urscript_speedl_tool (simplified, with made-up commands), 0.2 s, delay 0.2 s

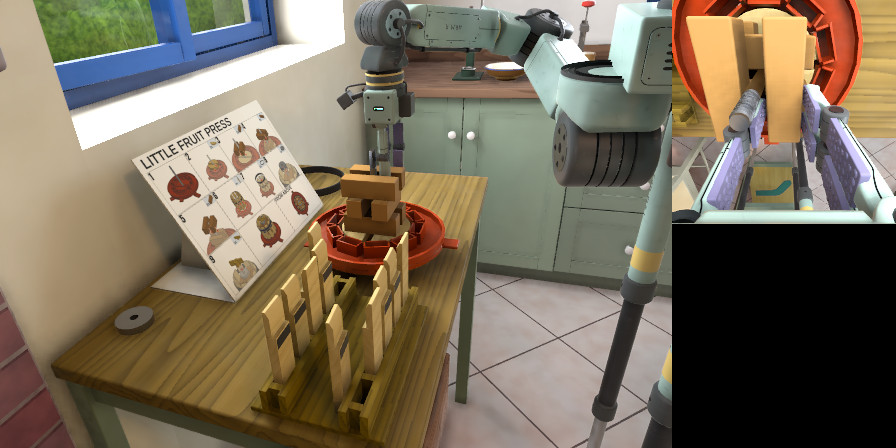R 73 314 816, 1 100 -1, 36 0 93, 33. Base. Camera 1259, -3 46 89, 100 7 0

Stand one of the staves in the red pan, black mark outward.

speedl(in_tool([-0.038, -0.081, -0.137, -0.01, 0.00, -0.45]), a=5)
rq_move(184)
set_base([0.000, 0.000, 0.00])
